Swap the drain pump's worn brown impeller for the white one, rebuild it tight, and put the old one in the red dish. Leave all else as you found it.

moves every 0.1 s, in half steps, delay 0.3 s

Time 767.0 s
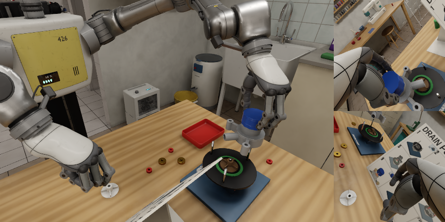C532 R462591315500600500597500474022t515524622i517577623m507547580r489544571e353532291 L558572347500600500466500594047t513484634i526421636m507419636r489453560e517507452

L578528549t501471494e513548495
L573532546t501471494e510550490
L552536534t501470493e509546486
L529538520t501470493e505538487
L510524508t501470493e501524487
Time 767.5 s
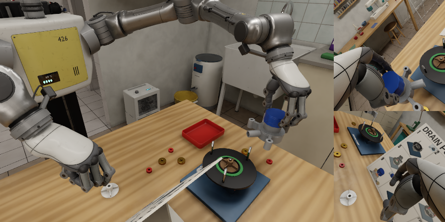C532 R462591315500600500597500474022t515524622i517577623m507547580r489544571e353532291 L580579360499600500466500594048t513484634i526421636m507420636r489453560e522518456

Lt501470493e499512488
Lt501470493
Lt501470493
Lt501470493
Lt501470493
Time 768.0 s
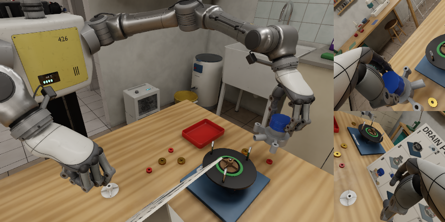C532 R462591315500600500597500474022t515524622i517577623m507547580r489544571e353532291 L586586363500600500466500594047t513484634i526421636m507420636r489453560e523524455

Lt501470493
L494496501t501470493
Lt501470493
Lt500470493
Lt500470493
L498498502t500470493
Rt500499501i500502502 Lt500470493
Rt498494506i498509508 Lt500470493
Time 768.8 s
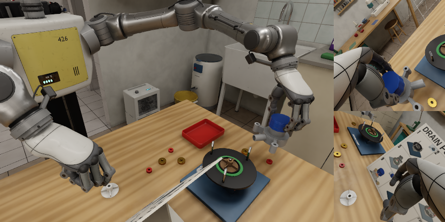C532 R462591315500600500597500474022t515524622i517577623m507547580r489544571e353532292 L586586363500600500466500594047t513484634i526421636m507420636r489453560e523524455

Rt496482512i498522512 Lt500470493
Rt494472510i499529508 Lt500470493
Rt495475504i501523502 Lt500470493
Ri501512499 Lt500470493
Rt499493499 Lt500470493
Lt500470493
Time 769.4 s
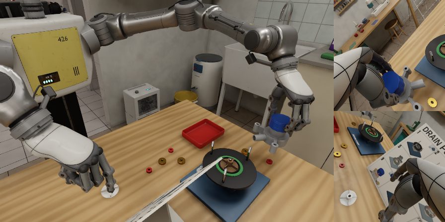C532 R462591315500600500597500474059t510501635i515605635m507547580r489544571e353532292 L586586363500600500466500594047t513484634i526421636m507420636r489453560e523524455

Lt500470493
Lt500470493
Lt500470493
R512498510t501505500i500492501 Lt500470493
R535498521500498500500t501508500i500489501 Lt500470493
R565498535500496500500t502510501i500487501 Lt500470493
R591498550500494500500t501510500i500489500 Lt500470494i499514497
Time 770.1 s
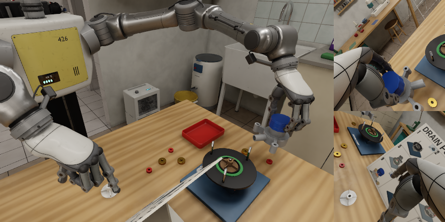C532 R462591315500600500597500474073t509490633i516612634m507547580r489544571e353532292 L586586363500600500466500594047t513484634i526421636m507420636r489453560e523524455

R604496557498492500500t502511500i500489500e619510513 Lt500470494
R609496559498492498500t502511500i500490500e623510523 Lt500470493
R610496554500492498500t502510500i500490500e621508531 Lt500470493
R612496547500492498500t502510500i500489500 Lt500470493
R615498539500492498500t502510500i500489500 Lt500470493
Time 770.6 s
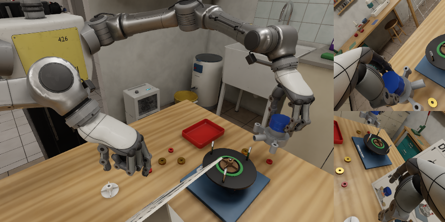C532 R483591326499600500598501479047t511507634i516592635m507547580r489544571e374535293 L586586363500600500466500594047t513484634i527421636m507420636r489453560e523524455

R617496532499492496500t501509500i500490500 Lt500470493
R618496524499492496500t501507500i500495500 Lt500470493
R618494518499492496500t501507500i500496500 Lt500470494
R619496513499494496500t499500500i501495499m500500499e600508577 Lt500470494
R619500511499492496500i500499500m499500500e601508589 Lt500470493
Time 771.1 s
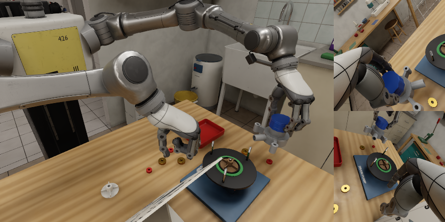C532 R514591337499600500599501487024t514522634i516576635m507547580r489544571e403536303 L586586363500600500466500594047t513484634i527421636m507420636r489453560e523524455

R598508508t500501500 Lt500470493
R562522505499496496500t500502500i500501500 Lt500470493
R529526500t500506499i500495499m500500499r500500499 Lt500470493
Rt500502500i499500500m501500500r500500501 Lt500470493
Rt500502500i500499500r500499500 Lt500470493
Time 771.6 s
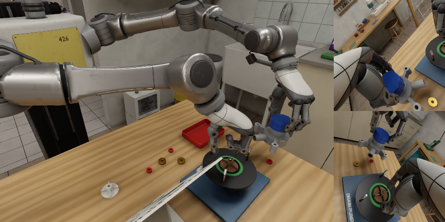C532 R543593340499600500600501493020t514524634i517574635m506547580r489544571e428538324 L586586363500600500466500594047t513484634i527421636m507420636r489453560e523524455

R496498499t500506499i500495499m500500499r500500499 Lt500470493
Rt500499500i500501500m499500500r499500500 Lt500470493
Rt500499501r500500501 Lt500470493
Rm500500501r500500501 Lt500470493
Lt500470493
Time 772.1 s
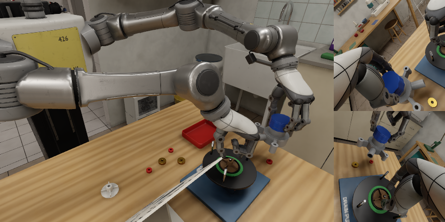C532 R545596340500600500600500493012t515530633i517569635m507547579r489543570e431541327 L586586363500600500466500594047t513484634i527421636m507420636r489453560e523524455

Lt500470493
Lt500470493
Lt500470493
R494496499 Lt500470493
Lt500470493
Lt500470494
Lt500470494
Lt500470493
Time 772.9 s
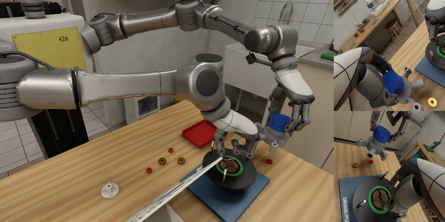C532 R545596340500600500600500493016t515528635i517573635m507547580r489543571e431541327 L586586363500600500466500594047t513484634i527421636m507420636r489453560e523524455

Rt500501499i499500500 Lt500470493
R496508499 Lt500470493
R493520497t500501500 Lt500470493
R493526497 Lt500470493
R496522499 Lt500470493
R496512501 Lt500470493
Lt500470493
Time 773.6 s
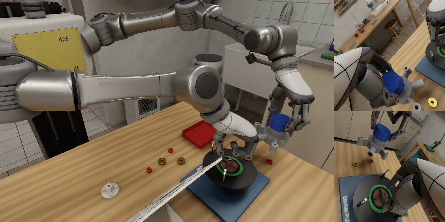C532 R545598340500600500600500493015t515529634i516573635m507547580r489543571e431542327 L586586363500600500466500594047t513484634i527421636m507420636r489453560e523524455

Lt500470493
Rt500502500i500499500 Lt500470493
Rt501505500i501496500 Lt500470493
Rt501505500 Lt500470493
Rt501505500i500496500 Lt500470493
Rt501505500i500496500 Lt500470493
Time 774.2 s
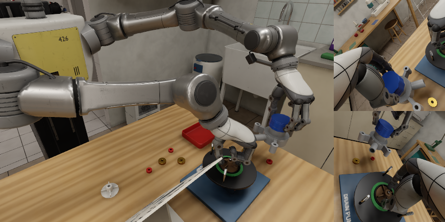C532 R545601339500600500600500493015t515529634i516573635m507547580r489543571e431544326 L586586363500600500466500594047t513484634i527421636m507420636r489453560e523524455

Rt501504500i500496500 Lt500470493
Rt501504500i500496500 Lt500470493
Ri500498500 Lt500470493
Rt501507498i501494498m500500499r500500499 Lt500470493
Rt501514495i502486495m500500497r500500497 Lt500470493
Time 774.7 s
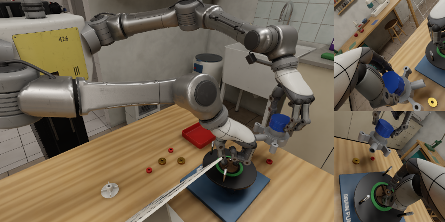C532 R545601339500600500600500493004t516537635i517567635m507547580r489543571e431544326 L586586363500600500466500594047t513484634i527421636m507420636r489453560e523524455

Rt502520492i503481492m500500496 Lt500470493
Rt502519493i503482493r500500497 Lt500470493
Rt501519493i503482493m500500497r500500497 Lt500470493
Rt501519493m500500497r500500497 Lt500470493
Rt501519493m500500497r500500497 Lt500470493
R496496501t501519493m500500497r500501497 Lt500470493
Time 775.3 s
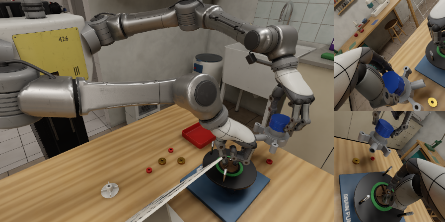C532 R545601339500600500600500493001t517539634i517565635m507547576r489543568e431544326 L586586363500600500466500594047t513484634i527421636m507420636r489453560e523524455

R496482501t501519493m500500497r500501497 Lt500470493
R496468501t501519493m500500497r500501497 Lt500470493
R496460501t501519493m500500497 Lt500470493
R496458501t501519493m500500497r500501498 Lt500470493
R496446501t501519493m500501498 Lt500470493
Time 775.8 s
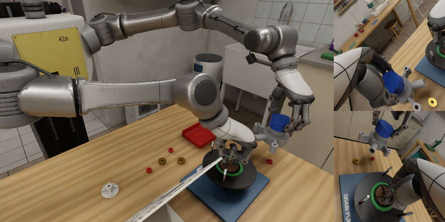C532 R545600339500600500600500493001t517539634i517565635m507548572r489544563e431544326 L586586363500600500466500594047t513484634i527421636m507420636r489453560e523524455

R495438507500498500500t501519493r500502499 Lt500470493
R491450533t501519493m500501499e504470509 Lt500470493
R487472564500498500500t501519493e509478512 Lt500470493
R485500591500498500500t501519493e509494514 Lt500470494
R483518610500496500500t501519493 Lt500470494
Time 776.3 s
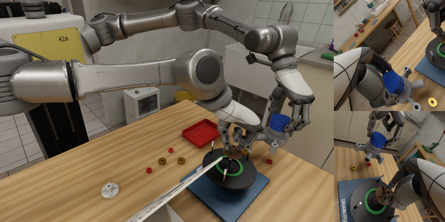C532 R545588340500600500600500494002t517539634i517565635m507548568r489546560e431537327 L586586363500600500466500594047t513484634i527421636m507420636r489453560e523524455

R482528618t501519493 Lt500470493
R480530619500496502500t501519493 Lt501470493
R480532619t501519493 Lt501470493
R480534615500496500500t501519493 Lt501470493
R483548604t501519493e527532539 Lt501470493
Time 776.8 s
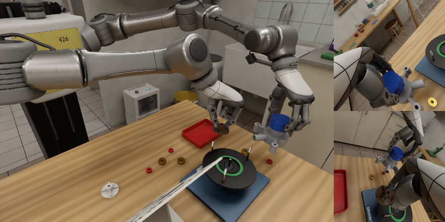C532 R541588364500600499600500496002t517539634i517565635m507549568r489547560e433535330 L586586363500600500466500594047t513484634i527421636m507420636r489453560e523524455

R486564587502496500500t501519493e524538538 Lt501470493e499508488
R491568551t501519493 Lt501470493
R494562518t501519493 Lt501470494
R496536499t501519493 Lt501470494
R496512499t501519493 Lt501470493
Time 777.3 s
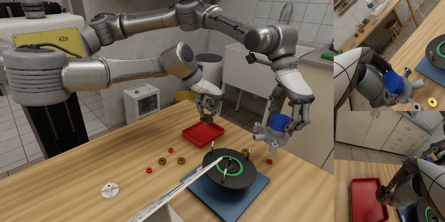C532 R538600392500600499600500499002t517539634i517565635m507549568r489547560e439542339 L586586363500600500466500594047t513484634i527421636m507420636r489453560e523524455

Rt501519493 Lt501470493
Rt501519493 Lt501470493
Rt501519493 Lt501470493
R498506498t501519493 Lt501470493
R498526498t501519493 Lt501470493
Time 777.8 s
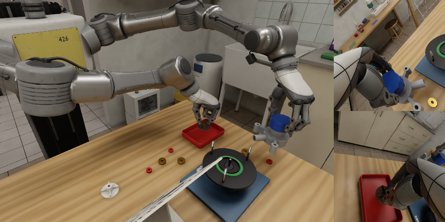C532 R537609394500600500600500500002t517539634i517565635m507549568r489547560e440547340 L586586363500600500466500594047t513484634i527421636m507420636r489453560e523524455

R496542499t501519493 Lt501470493
R496540501t501519493 Lt501470493
R496528501t501512496i502489497 Lt501470493
Rt500502500i500498500 Lt501470493
Rt500499500i500501500 Lt501470493
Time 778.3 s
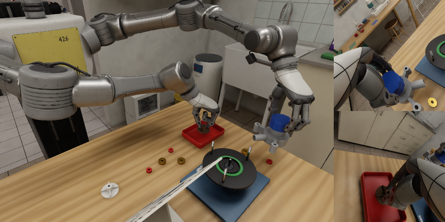C532 R537614394500600500600500500002t517539634i517565635m507549568r489547560e440551341 L586586363500600500466500594047t513484634i527421636m507420636r489453560e523524455

Lt501470493
Rt500499499i500500499 Lt501470493
Ri500501500 Lt501470493
Rt500496500i500504500 Lt501470493
Rt498490500i499509500m500500502r500498504 Lt501470493i497514497
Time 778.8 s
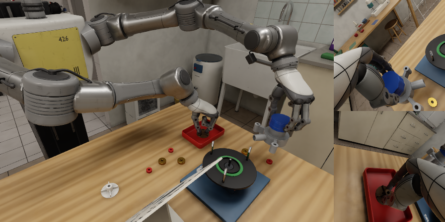C532 R537618394500600500600500500005t516537634i517567635m507549568r489547560e440554341 L586586363500600500466500594047t513484634i527421636m507420636r489453560e523524455

Rm500498508r500499505 Lt501470493
Rt499494500i500504500m499500508r500499506 Lt501470493
Rm499500507r500499506 Lt501470493
Rm500500506r500499505 Lt501470493
Rm500499504r500498504 Lt501470493
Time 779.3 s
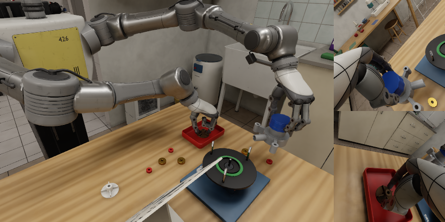C532 R537618394500600500600500500018t515528634i516575635m507547573r489545564e440554341 L586586363500600500466500594047t513484634i526421636m507420636r489453560e523524455

Rm500500502 Lt501470493
Rm500500501 Lt501470493
Lt501470493
Lt500470493
R498490498 Lt500470493
R498466498e505476503 Lt500470493
R483452489498494500500 Lt500470493
R454462467498482500500 Lt500470493
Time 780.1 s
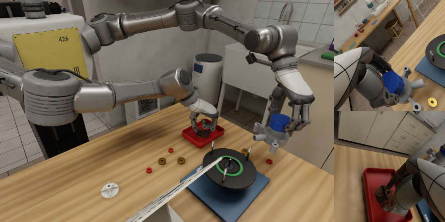C532 R537618394500600500600500500018t515527634i517575635m507547580r489543571e440554341 L586586363500600500466500594047t513484634i526421636m507420636r489453560e523524455

R426482442500470500500 Lt500470493
R408494426502460500500e423482398 Lt500470493
R401498419502456502500 Lt500470493
R396498418500456502500 Lt500470493
R396496418500456502500 Lt500470493i499514497
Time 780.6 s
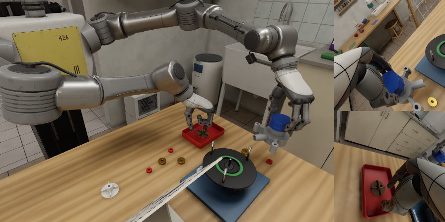C532 R529610388500600499599500511018t515527634i517575635m507547580r489543571e434548330 L586586363500600500466500594047t513484634i526421636m507420636r489453560e523523455

R396498418500456502500 Lt500470493
R396500418501456504500 Lt500470493
R396500418501456504500 Lt500470493
R398498417501456504500 Lt500470493
R396498418500458502500 Lt500470493
